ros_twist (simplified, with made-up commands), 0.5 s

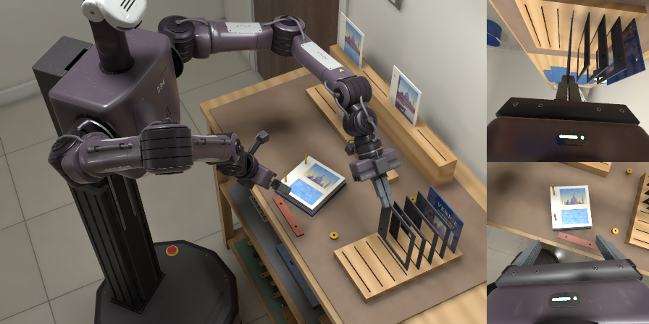R 384 102 153, 25 51 -83, 94 -31 9, 110. L 696 111 199, 54 -46 -71, 64 77 -1, 2. Base. Camera 874 -925 1498, -32 59 -74, 90 42 -6

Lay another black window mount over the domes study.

right_twist: {linear: {x: 0.000, y: 0.001, z: 0.000}, angular: {x: 0.00, y: 0.00, z: 0.00}}
right_gripper: {position: 0.110}
left_twist: {linear: {x: -0.108, y: 0.071, z: -0.007}, angular: {x: -0.59, y: 0.32, z: 0.13}}
left_gripper: {position: 0.000}
cmd_vel: {linear: {x: 0.000, y: 0.000}, angular: {z: 0.000}}
